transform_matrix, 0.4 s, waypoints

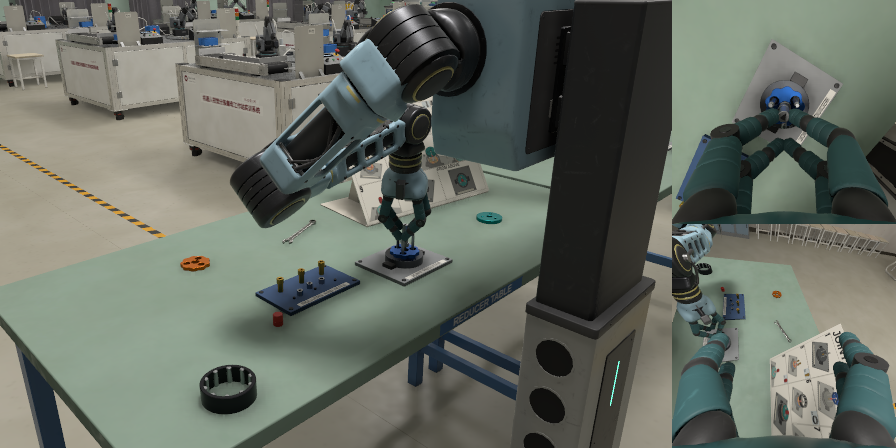R 418 -217 345, 30 76 -57, 95 -22 21, 112, tips 19 -66 131, 19 66 131, -19 66 131, -19 -66 131. L 261 1 83, 10 -14 -99, -88 -48 -2, 6, tips 19 11 131, 19 -12 131, -19 -5 130, -19 6 130. Base. Camera -420 846 525, 67 -65 -37, -70 -72 -1
right matrix: -0.037 0.953 0.301 0.418 0.611 -0.217 0.761 -0.217 0.791 0.212 -0.574 0.345; gripper: 0.112; thumb: 0.019 -0.066 0.131; index: 0.019 0.066 0.131; middle: -0.019 0.066 0.131; ring: -0.019 -0.066 0.131
left matrix: 0.471 -0.877 0.097 0.261 -0.866 -0.480 -0.138 0.001 0.168 -0.019 -0.986 0.083; gripper: 0.006; thumb: 0.019 0.011 0.131; index: 0.019 -0.012 0.131; middle: -0.019 -0.005 0.130; ring: -0.019 0.006 0.130
base: 0.000 0.000 0.000

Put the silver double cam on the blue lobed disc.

right matrix: -0.037 0.953 0.301 0.418 0.612 -0.217 0.761 -0.217 0.790 0.212 -0.575 0.345
left matrix: 0.471 -0.877 0.096 0.262 -0.866 -0.480 -0.141 0.001 0.169 -0.017 -0.985 0.071; gripper: 0.000; thumb: 0.019 0.001 0.126; index: 0.019 0.004 0.123; middle: -0.019 0.009 0.122; ring: -0.019 -0.008 0.123
